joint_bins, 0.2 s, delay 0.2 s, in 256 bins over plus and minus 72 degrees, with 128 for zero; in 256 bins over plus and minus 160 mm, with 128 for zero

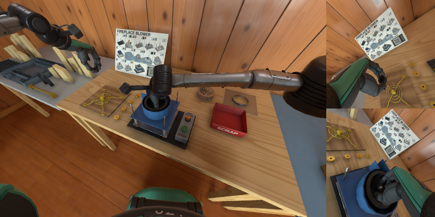R joints 98 21 -96 108 -128 76 -100, 479 65 122, 0 0 -100, 97 23 0, 12, tips 15 28 124, 15 65 126, 6 43 74, -10 40 66, -21 39 60. L joints 131 68 -119 95 88 -55 21, 585 352 230, 2 1 -100, -99 11 -2, 17, tips 14 -31 124, 24 -62 125, 6 -63 125, -10 -43 56, -22 -42 51. Torso joints 233. Base. Head 4 41. Camera 143 6 481, 66 5 -75, 7 -100 -1

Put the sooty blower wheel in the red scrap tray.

128 128 128 128 128 128 128 0 129 130 127 128 126 127 128 128 128 128 128 127 128 128 127 128 128 128 128 128 128 128 4 128 128 128 128 128 128 128 128 128 128 128 128 128 128 128 128 128 128 128 128 128
